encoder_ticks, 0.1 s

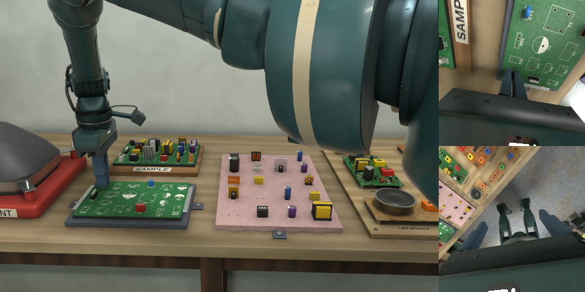R joints 131 20 -93 96 -50 97 -102, 351 -27 372, 0 0 -100, 0 -100 0, 110. L joints 17 109 -74 73 135 -48 -109, 169 717 21, 0 0 -100, -86 -52 0, 4. Torso joints 332. Base. Camera -282 120 372, 78 52 -36, 55 -83 0
3540,2271,995,3142,1478,3149,890,110,2237,3293,1206,2883,3588,1500,804,4,332,0,0,2048

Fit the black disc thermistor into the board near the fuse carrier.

3541,2271,995,3142,1478,3149,890,110,2237,3293,1205,2884,3588,1501,805,14,332,0,0,2048
